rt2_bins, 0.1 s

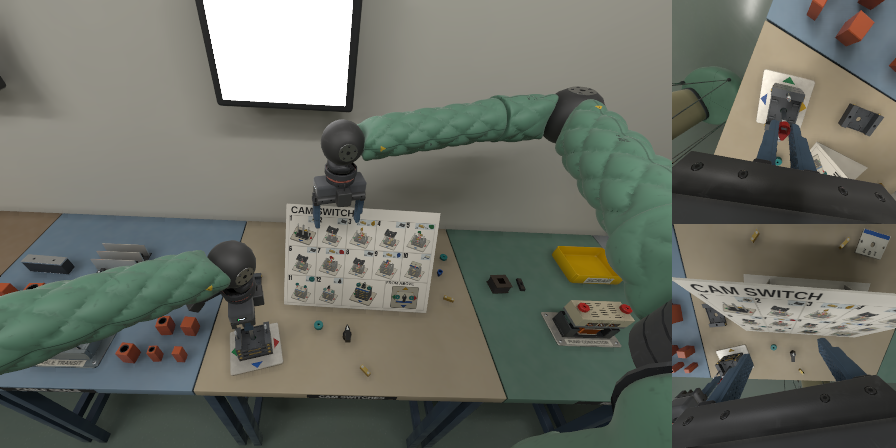R 649 -299 1172, 0 0 -100, -50 -87 0, 90. L 651 -20 1020, 0 0 -100, 86 -50 0, 16. Base. Camera 274 112 1681, 49 -54 -69, -70 -71 5

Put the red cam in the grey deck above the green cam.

0 128 128 128 128 128 128 46 128 128 127 128 128 128 229 128 128 128
